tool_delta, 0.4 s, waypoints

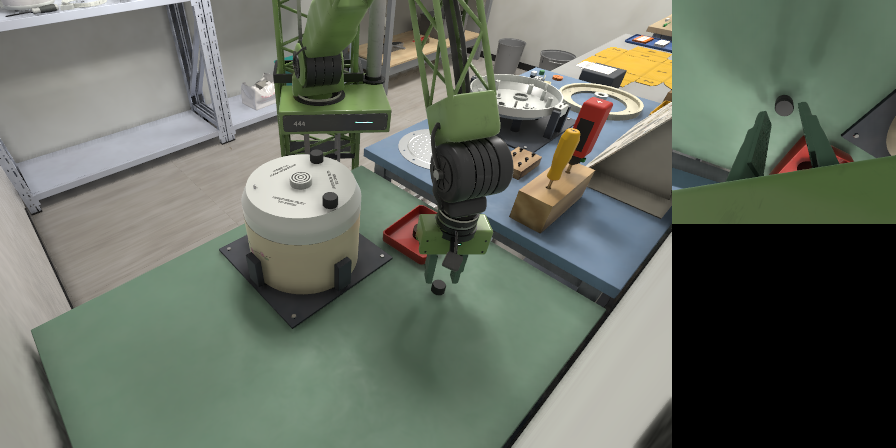R 196 561 490, 0 100 0, -100 0 0, 36. Base. Camera 585, 0 66 75, 100 0 0

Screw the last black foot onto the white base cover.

R500500528500500500500 B500500500
